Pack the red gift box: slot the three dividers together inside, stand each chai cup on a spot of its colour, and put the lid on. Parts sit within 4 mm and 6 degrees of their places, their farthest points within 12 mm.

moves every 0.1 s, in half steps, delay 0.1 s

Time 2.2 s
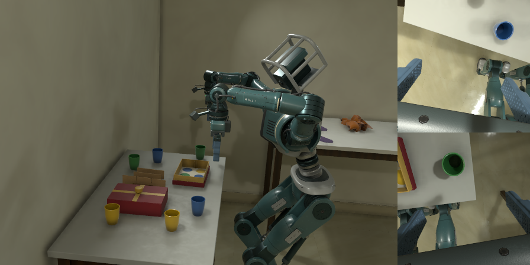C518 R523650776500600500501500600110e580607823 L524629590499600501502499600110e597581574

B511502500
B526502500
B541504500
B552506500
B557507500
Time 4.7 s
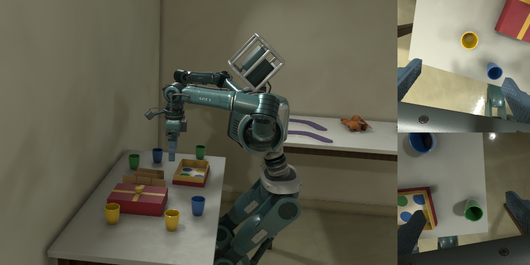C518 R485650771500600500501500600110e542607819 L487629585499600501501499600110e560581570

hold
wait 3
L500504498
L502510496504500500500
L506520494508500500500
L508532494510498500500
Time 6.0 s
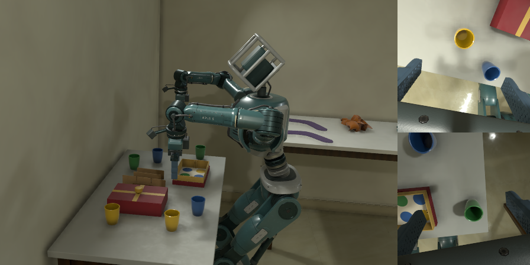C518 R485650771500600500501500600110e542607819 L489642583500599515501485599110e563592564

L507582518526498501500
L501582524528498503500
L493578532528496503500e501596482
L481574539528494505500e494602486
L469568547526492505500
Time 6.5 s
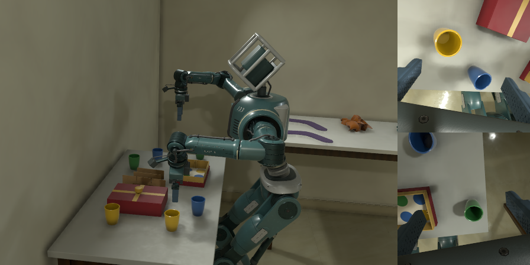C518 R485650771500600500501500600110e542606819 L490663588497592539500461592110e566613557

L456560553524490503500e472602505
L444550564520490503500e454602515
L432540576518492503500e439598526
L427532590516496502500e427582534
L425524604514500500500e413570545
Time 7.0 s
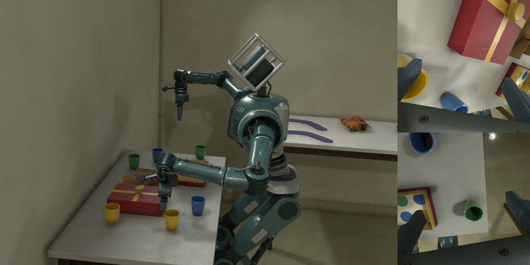C518 R485650771500600500501500600110e542607819 L475679606491581558495441581110e556640560

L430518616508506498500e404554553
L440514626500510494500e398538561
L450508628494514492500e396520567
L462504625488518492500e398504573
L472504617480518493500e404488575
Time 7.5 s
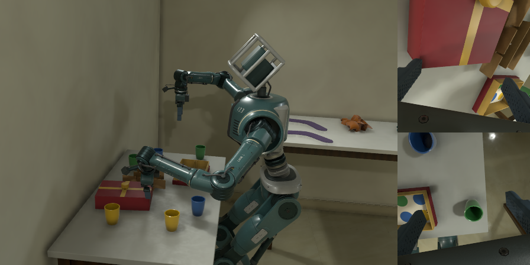C518 R485650771500600500501500600110e542607819 L460682635498579561498439579110e530653575

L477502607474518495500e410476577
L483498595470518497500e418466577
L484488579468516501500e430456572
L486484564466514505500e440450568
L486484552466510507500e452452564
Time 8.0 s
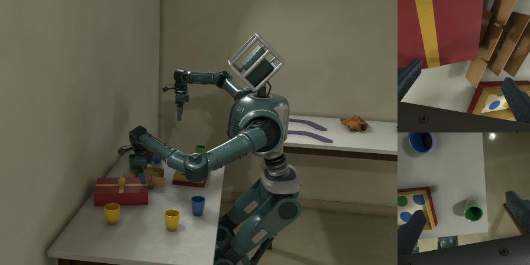C518 R485650771500600500501500600110e542607819 L454681663510593536511463592110e507646595

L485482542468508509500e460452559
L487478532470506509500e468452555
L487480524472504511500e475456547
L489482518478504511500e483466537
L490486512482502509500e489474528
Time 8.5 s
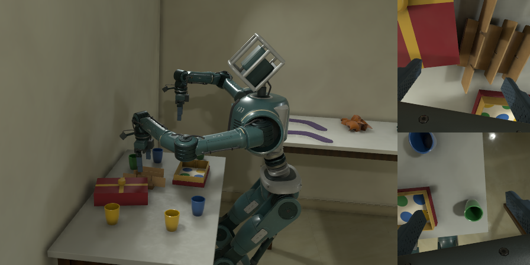C518 R485650771500600500501500600110e542607819 L451676672505599510518489598110e497633610

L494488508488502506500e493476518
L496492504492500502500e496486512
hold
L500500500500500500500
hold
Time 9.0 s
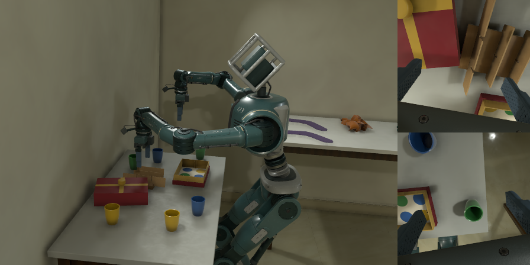C518 R485650771500600500501500600110e542607819 L449674674500600500519500598110e495628615

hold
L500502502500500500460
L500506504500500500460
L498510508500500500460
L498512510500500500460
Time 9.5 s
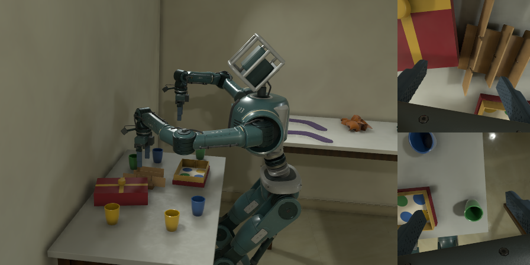C518 R485650771500600500501500600110e542607819 L449675675500600500519500598091e495629615

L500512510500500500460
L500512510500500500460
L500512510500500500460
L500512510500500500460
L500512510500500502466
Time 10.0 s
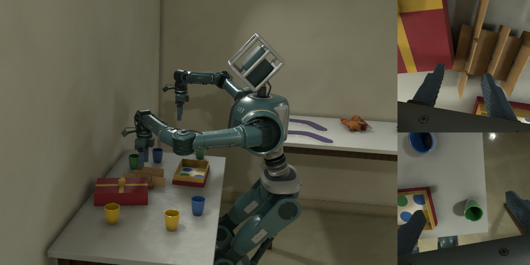C518 R485650771500600500501500600110e542607819 L449678678500600500519500598046e495630618

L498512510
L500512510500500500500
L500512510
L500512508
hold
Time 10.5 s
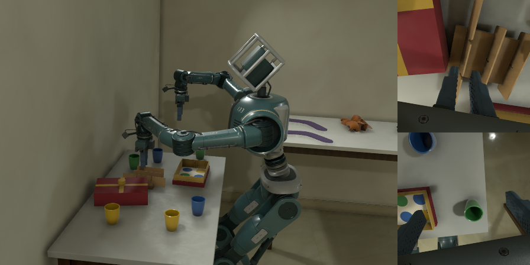C518 R485650771500600500501500600110e542607819 L449681680500600500519500598017e494632620

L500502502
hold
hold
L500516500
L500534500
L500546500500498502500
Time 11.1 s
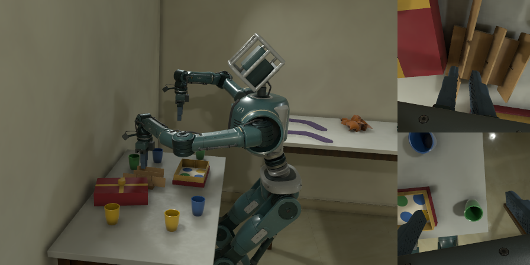C518 R485650771500600500501500600110e542607819 L449684681500600500519500598017e494633620

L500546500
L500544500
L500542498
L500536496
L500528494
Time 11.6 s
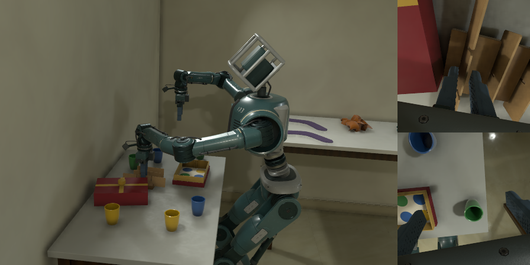C518 R485650771500600500501500600110e542607819 L449694681499600500518500598017e495639621

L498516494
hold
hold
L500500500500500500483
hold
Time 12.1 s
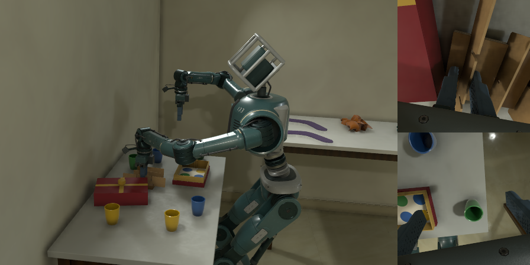C518 R485650771500600500501500600110e542607819 L449698680499600500518500598017e496641620

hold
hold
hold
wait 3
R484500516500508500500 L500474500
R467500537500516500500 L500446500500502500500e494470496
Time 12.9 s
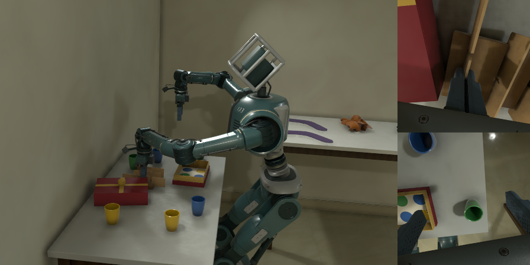C518 R485650771500600500501500600110e542607819 L449698680499600500518500598002e496641620

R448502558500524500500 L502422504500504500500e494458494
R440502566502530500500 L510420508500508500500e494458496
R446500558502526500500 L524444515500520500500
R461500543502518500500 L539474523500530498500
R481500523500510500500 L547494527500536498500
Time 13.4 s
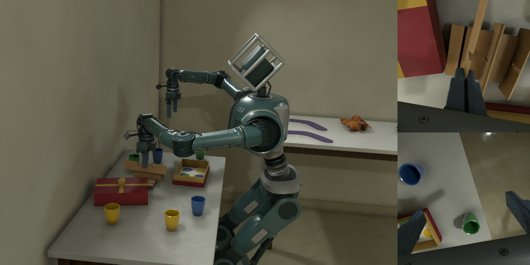C518 R473650783500600500519500598110e539606817 L450683681498600500523500597002e495632619

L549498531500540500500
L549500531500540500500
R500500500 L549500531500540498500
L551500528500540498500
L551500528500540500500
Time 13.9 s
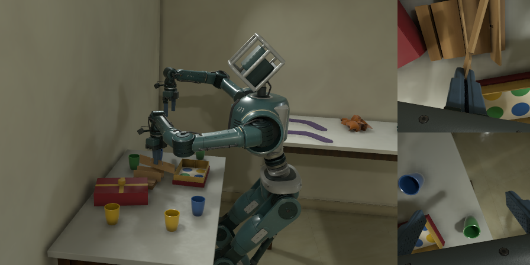C518 R470650787500600500525500597110e538606817 L464681689499600500557500582002e495633620

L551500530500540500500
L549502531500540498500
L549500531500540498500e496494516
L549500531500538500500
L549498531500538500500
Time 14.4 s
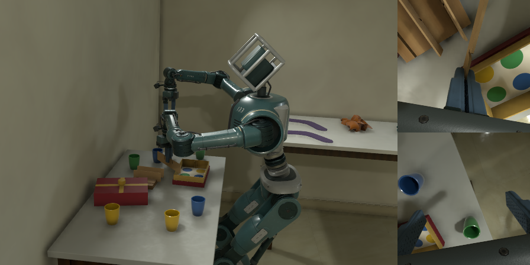C518 R470650787500600500525500597110e538607817 L477681696500600500583500556002e494633623

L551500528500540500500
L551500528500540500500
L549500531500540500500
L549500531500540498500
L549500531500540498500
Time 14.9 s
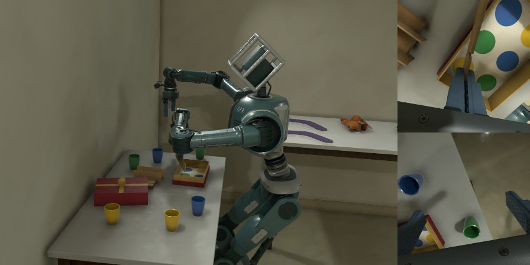C518 R470650787500600500525500597110e538607817 L490681704499600500597501523002e493633629

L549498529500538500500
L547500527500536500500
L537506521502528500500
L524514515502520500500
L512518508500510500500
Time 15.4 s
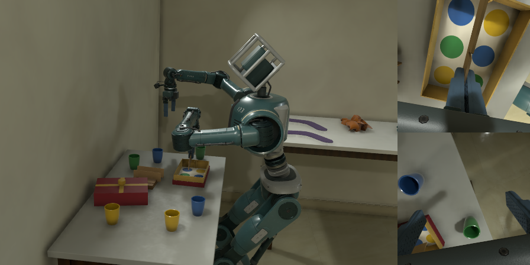C518 R470650787500600500525500597110e538607817 L502682711499600500599501490002e493634637

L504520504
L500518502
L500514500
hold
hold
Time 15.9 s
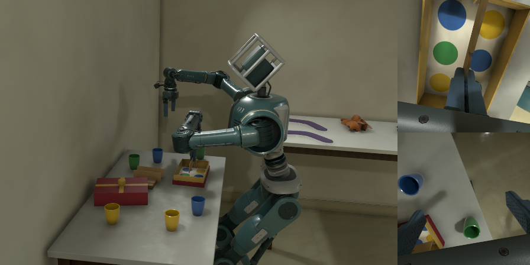C518 R470650787500600500525500597110e538607817 L504686712499600500599501485002e494636638

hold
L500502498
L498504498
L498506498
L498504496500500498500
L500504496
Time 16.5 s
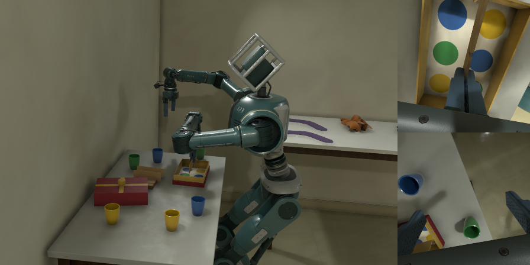C518 R470650787500600500525500597110e538607817 L504687712499600500599501485002e494637637

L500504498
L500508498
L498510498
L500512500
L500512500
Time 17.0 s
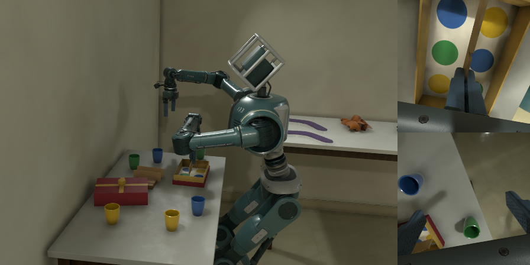C518 R470650787500600500525500597110e538607817 L503689711500600500599500485002e494638636

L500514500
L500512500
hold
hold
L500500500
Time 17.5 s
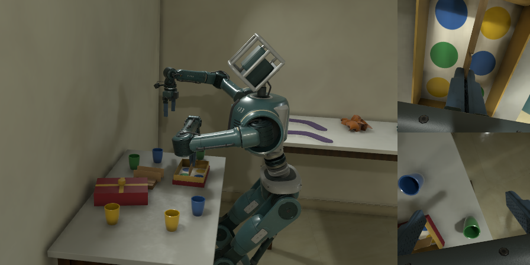C518 R470650787500600500525500597110e538607817 L503692711500600500599500485002e494639636

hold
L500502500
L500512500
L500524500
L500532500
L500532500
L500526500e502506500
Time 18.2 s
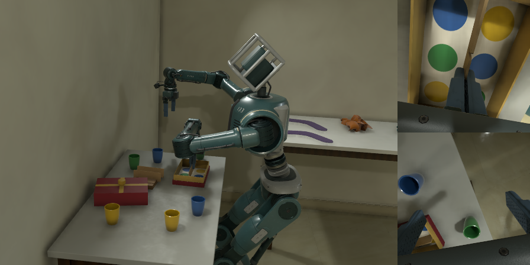C518 R470650787500600500525500597110e538607817 L503696712500600500599500485002e495641636

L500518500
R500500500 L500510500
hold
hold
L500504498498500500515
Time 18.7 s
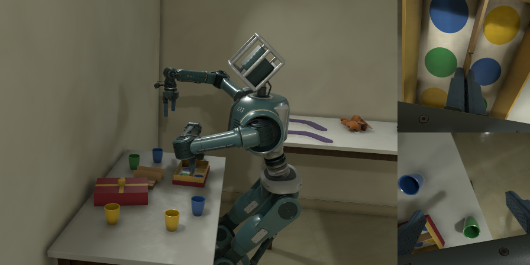C518 R470650787500600500525500597110e538606817 L503700712500600501599500485002e495642636

hold
hold
hold
L500486500
L500464502
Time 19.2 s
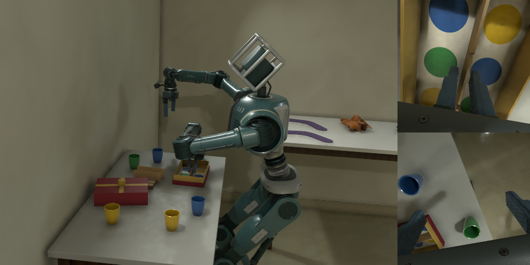C518 R470650787500600500525500597110e538606817 L503700711500600500599500485017e495643636

L496444498500496500500
L486434494500486500500
L474446489500476500500
L466470485500468500500
L461490483500464500500
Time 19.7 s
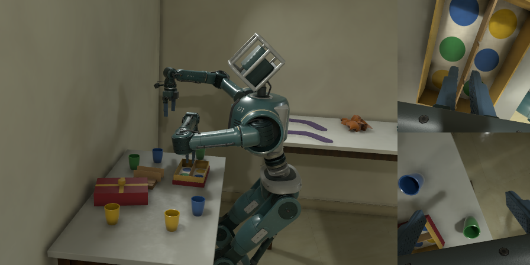C518 R470650787500600500525500597110e538606817 L500687710500600500600500497017e494637635

L459496483500462500500
L459496483500462500500
L459494483500462500500
L459494481500462500500
L459494481500462500500e500492484
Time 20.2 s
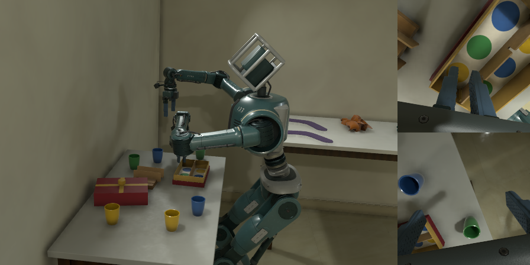C518 R470650787500600500525500597110e538606817 L490685706500600500596500528017e494636630

L459494483500462500500e500492486
L459494483498462502500e500492488
L459494483498462502500
L461496483500464500500
L461496481500464500500
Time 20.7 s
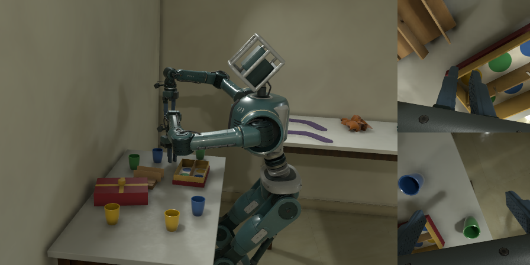C518 R470650787500600500525500597110e538607817 L478683701499600500578500562017e494635627

L461496481500462500500
L459494483500462502500
L459494483500462502500
L459494481500462500500
L459494481500462500500
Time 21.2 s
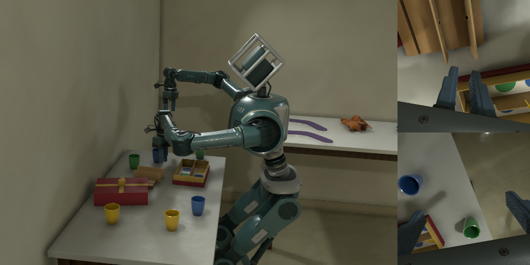C518 R470650787500600500525500597110e538607817 L469682697499600500555500583017e494634625

L459494483500464500500
L461494483500464502500
L468496485500468502500
L474496489500476500500e500490498
L484498494500484500500
